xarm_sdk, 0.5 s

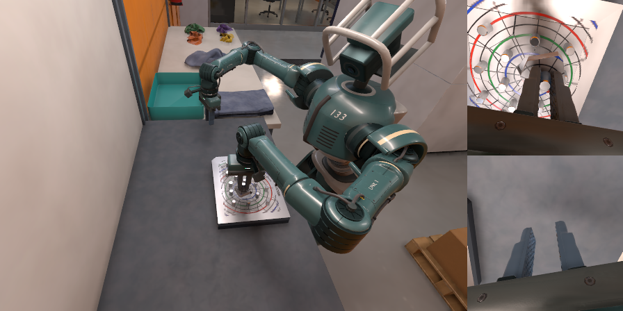R 442 -290 125, 1 1 -100, 25 -97 -1, 26. L 402 81 110, 0 0 -100, 98 -19 0, 13. Base. Camera 598 539 693, -23 -70 -68, -96 26 6
right.set_servo_cartesian([441.8, -289.5, 124.7, -179.6, -0.7, 14.3])
right.set_gripper_position(199)
left.set_servo_cartesian([401.7, 81.1, 109.8, 179.9, 0.3, 79.2])
left.set_gripper_position(99)
base.move(0.0, 0.0, 0.0)

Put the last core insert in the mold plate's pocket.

right.set_servo_cartesian([441.8, -289.4, 125.0, -179.6, -0.7, 14.3])
left.set_servo_cartesian([386.6, 57.8, 82.2, 180.1, 0.7, 68.1])
left.set_gripper_position(0)
